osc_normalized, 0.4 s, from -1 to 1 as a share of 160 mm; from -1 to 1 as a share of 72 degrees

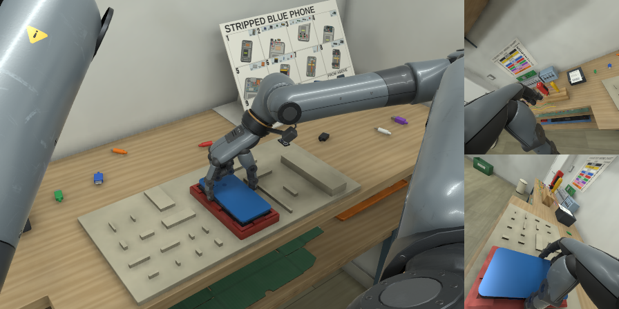R 476 -313 54, -3 0 -100, 79 62 -2, 52, tips 17 0 124, 28 91 125, 6 45 64, -14 43 56. L 517 194 406, 0 0 -100, -100 0 0, 96, tips 17 13 122, 29 -106 123, 6 -107 125, -18 -107 121. Base. Camera 125 413 662, 36 -76 -55, -90 -43 1

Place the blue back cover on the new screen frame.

[0.003, -0.001, -0.014, 0.005, -0.001, 0.000, 0.24, 0.000, 0.000, 0.000, 0.000, 0.000, 0.000, 0.000, 0.000, 0.000, 0.000, 0.000, 0.000, 0.000, 0.000, 0.000, 0.000, 0.000, 0.000, -1.00, 0.000, 0.000, 0.000, 0.000, 0.000, 0.000, 0.000, 0.000, 0.000, 0.000, 0.000, 0.000, 0.000, 0.000, 0.000]
